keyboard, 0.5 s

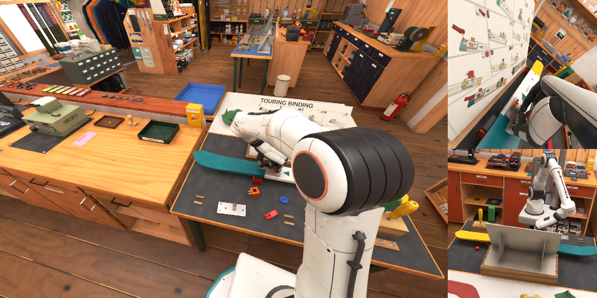R 223 607 487, 5 100 -3, 99 -5 -12, 0, tips 25 53 155, 26 77 157, 9 63 92, -14 60 81, -31 58 74. Base. Camera 699, 0 70 71, 100 0 0

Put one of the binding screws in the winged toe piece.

> a1 f4 w1
